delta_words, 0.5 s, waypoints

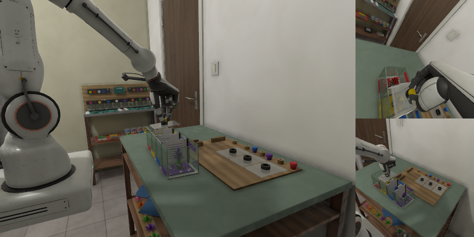R -71 170 904, 7 100 4, 41 -6 91, 12, tips 21 50 176, 34 84 178, 8 82 177, -15 61 79, -31 59 72. Base. Camera 353, -1 19 98, 100 4 0

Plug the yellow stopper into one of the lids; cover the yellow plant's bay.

R down 14 away 1 tipaway 0 close 12t502522493i497488496m500490495r500500500l501500500 B500500500
